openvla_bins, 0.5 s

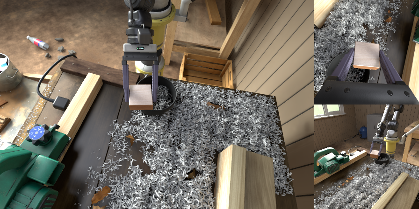R -44 -20 505, -1 96 28, -100 2 -10, 62. Camera 1320, 8 -49 -87

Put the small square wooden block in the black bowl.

163 107 144 128 128 128 180
